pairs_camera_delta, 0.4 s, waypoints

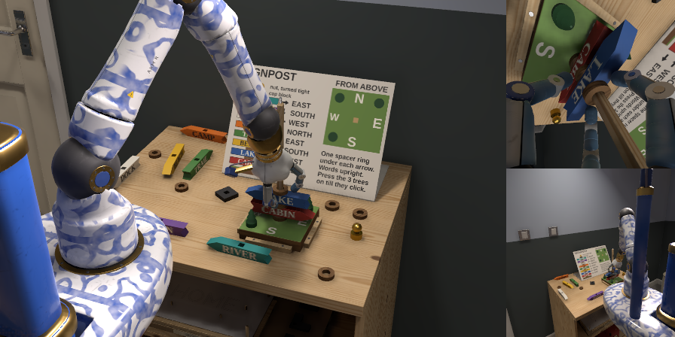R 58 52 1475, 17 58 80, 33 -80 51, 54, tips 0 -33 146, 31 19 147, -30 18 147. Base. Camera 1666, -2 -86 -51

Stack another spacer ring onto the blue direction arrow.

position x=-11 y=-6 z=-21 rotation rx=+0.0 ry=+0.0 rz=+0.1 grip=-2 thumb thumb_x=+0 thumb_y=+0 thumb_z=+0 index index_x=-1 index_y=-2 index_z=-1 middle middle_x=+1 middle_y=-1 middle_z=+0 | base forward=+0 left=+0 turn_left=+0.0
